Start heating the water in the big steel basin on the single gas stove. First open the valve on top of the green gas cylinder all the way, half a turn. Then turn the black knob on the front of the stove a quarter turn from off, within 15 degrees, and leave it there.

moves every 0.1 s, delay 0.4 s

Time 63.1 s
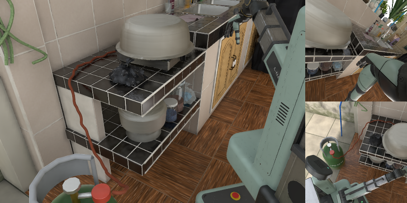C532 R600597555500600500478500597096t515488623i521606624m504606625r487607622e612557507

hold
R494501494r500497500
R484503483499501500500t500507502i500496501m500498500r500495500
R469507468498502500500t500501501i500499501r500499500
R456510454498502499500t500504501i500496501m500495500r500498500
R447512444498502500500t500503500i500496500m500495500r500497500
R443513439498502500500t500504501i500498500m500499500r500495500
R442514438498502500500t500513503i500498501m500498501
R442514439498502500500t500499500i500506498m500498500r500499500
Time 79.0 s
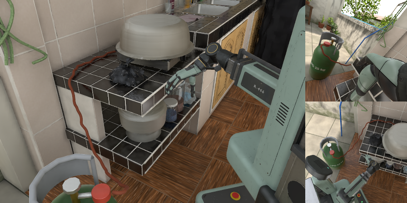C532 R531637487477597488404475487096t515488623i521606624m504606625r487607622e578598477

R556500564500515506500
R556500564500515506500
R556500564501515506500
R556501564500516506500
R555501563501516506500
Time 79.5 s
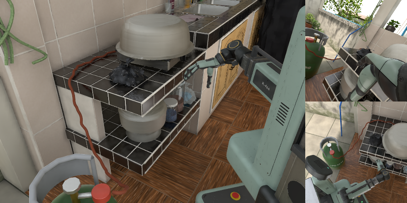C532 R554636513465593491406466509096t515488623i521606624m504606625r487607622e600600492

R552502560501516506500
R547503553501514505500
R540504545501513504500
R531503535501511503500
R523502526501509502500
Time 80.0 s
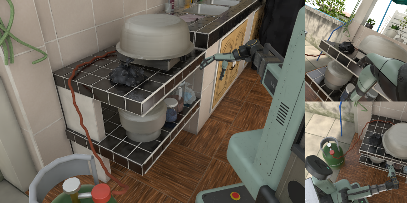C532 R574636536456590499414458528096t515488623i521606624m504606625r487607622e621604507

R515501517501506501500
R509501510501504501500
R504501505
hold
R500500501
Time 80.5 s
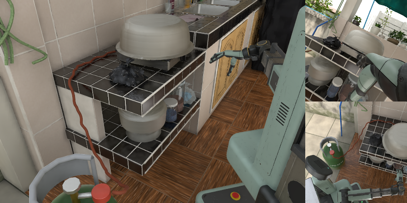C532 R591637554451587509423452543096t515488623i521606624m504606625r487607622e634607517

hold
hold
hold
hold
R500500500
R500501500
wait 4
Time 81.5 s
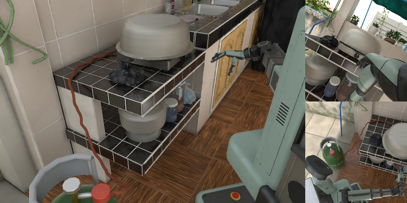C532 R592637556451586511425451544096t515488623i521606624m504606625r487607622e636608517

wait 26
Rt501500500i500501500
Rt518508502i501508497m500504499r500501499
Rt548539496i503521489m500515497r499509497
Rt559570479i504530481m501532489r498520491
Rt537589459i505532473m501538481r497524487
Rt495582455i503518483m501530481r496523485
Rm500515488
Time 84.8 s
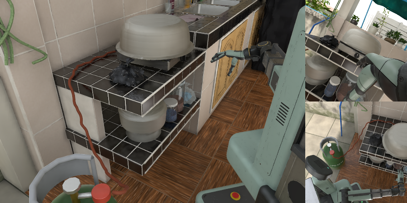C532 R592638556451586511425451544096t526492624i521609623m504608625r487607621e636608517

Rt479523487i501503496m500506494r498510491
Rt489506498r499507492
R499500501t496502500
R496503503500498500500r500503497
R492508507500496500500
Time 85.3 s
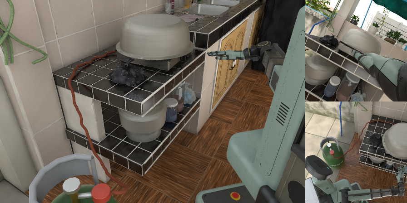C532 R592638556451586511425451544031t562600576i526640601m504652604r483639604e636608517

R486513513500494500500t500501499
R481517518500492500500t501500499
R477518522500491500500
R475518523500490500500
R474517524500490500500
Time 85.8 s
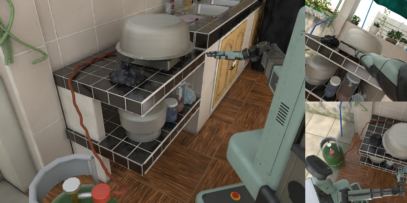C532 R591639557450586510424451542028t556603575i527640601m504653602r482645597e635609519

R473515524500489500500t499500500
R474512523500490500500
R476510520500490500500
R479507517500491500500
R481505514500492500500
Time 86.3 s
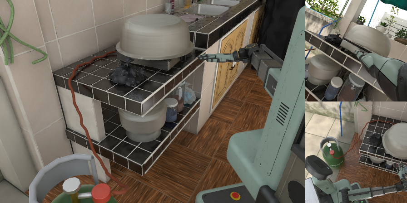C532 R581647566450586503419452532028t557604574i527640601m504653602r482645597e629615533

R483502510
R485501506
R487500503
R490500502
R493500500
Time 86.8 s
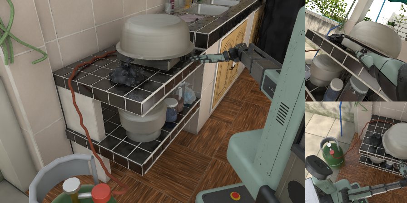C532 R572650573450587496415452520028t555604574i527641601m504653602r482645597e622618547

R495500497
R496500494
R496500493
R497500494
R497501494
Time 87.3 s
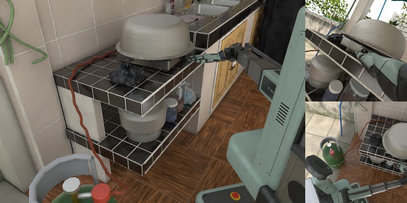C532 R567651574450587496415452520028t555604574i527641601m504653602r482645597e617619550

R496501493
R495502492m503500500
R495501492
R495500492m505500501
R495498492m506500501
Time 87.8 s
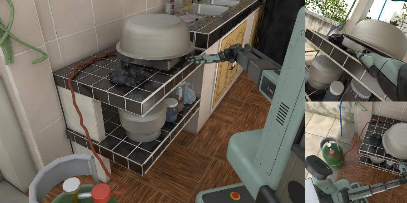C532 R566651572450586496415451520028t555604574i527641601m501654602r482645597e616619548

R496497493m506500500
R496496494m507498502
R497495495m507501498
Rm505504495
R499497498m503506492
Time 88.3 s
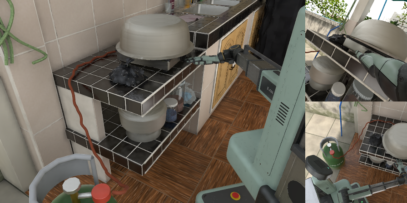C532 R564651569450586496415452521028t555604574i527641601m500652604r482645597e615619545

Rm501506492
Rm500505492
Rm500505492
Rm499505492
Rm497500499
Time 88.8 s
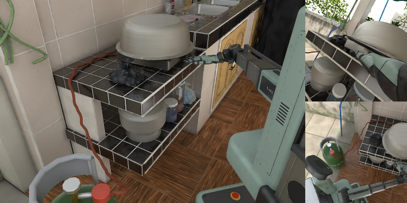C532 R563650567450587496415452520026t555604574i527641601m508650606r482645597e613618543

Rm497503496
R502500500m497504495
R505502499m498504495
R509503497m499503496
R515502496m500500499
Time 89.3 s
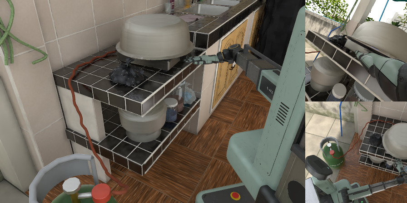C532 R563650567450587496415452520027t555604574i527641600m506651605r482645597e613618543

R521500493500501500500
R528498491500503500500m500500499
R535493488500505500500m500500499
R541488487500507500500m500504495
R544481487500508500500
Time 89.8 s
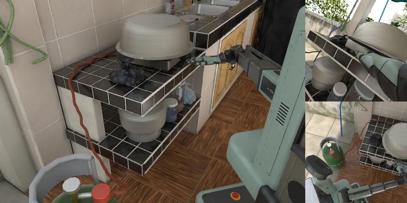C532 R566651566450586496415452520027t555604574i527641600m504651605r482645597e616619542

R543475488500508500500m500505494
R540468490500508500500
R536463491500508500500
R531459493499508500500
R527456493499507500500
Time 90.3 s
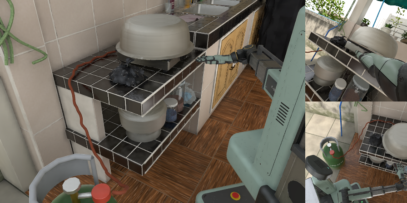C532 R581647562449586500417451527027t555604574i527641600m504650606r482645597e627616534

R522457495500506500500
R516461495500505500500
R511469497500504500500
R507477498
R504486499
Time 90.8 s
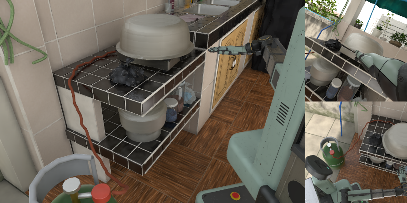C532 R595631558450586505420451536027t555604574i527641600m504650606r482645597e639604525

R502493499500501500500
hold
hold
hold
hold
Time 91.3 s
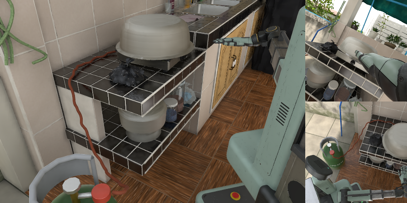C532 R599620557450586508422451539027t555604574i527641600m504650606r482645597e643593521

hold
hold
hold
hold
hold
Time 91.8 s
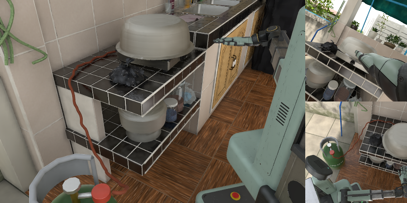C532 R599620557450586508422451540027t555604574i527641600m504651606r482645597e643593521

hold
hold
hold
hold
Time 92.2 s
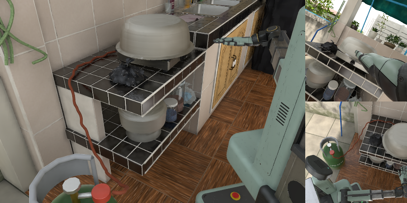C532 R599620557450586508422451540027t555604574i527641600m504651606r482645597e643593521

hold
hold
hold
hold
hold
hold
Ri500500499
hold
hold
Ri500504495
hold
Rm500500499
hold
Rm500500499
Rm500505494
hold
hold
hold
hold
hold
Rm500500499
hold
Rm500500499
Rm500505494
hold
hold
hold
hold
hold
R500499501m500500499
hold
Rm500500499
Rm500505494
hold
hold
hold
hold
hold
hold
Rm500500499
hold
Rm500500499
Rm500505494
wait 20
Rm500500499
hold
Rm500500499
Rm500505494
hold
hold
hold
hold
hold
hold
hold
hold
hold
hold
hold
hold
hold
hold
Ri500500499
hold
hold
Ri501504495
hold
hold
hold
hold
Rm500499500
hold
hold
Rm500506493
hold
Rm500506493
hold
Rm500499500
hold
hold
Rm500506493
hold
Rm500506493
hold
Rm500499500
hold
hold
Rm500505494
hold
hold
hold
Rm500504495
hold
hold
hold
Rm500499500
hold
hold
Rm500506493
hold
Rm500506493
hold
Rm500499500
hold
hold
Rm500506493
hold
Rm500506493
hold
Rm500499500
hold
hold
Rm500505493
done
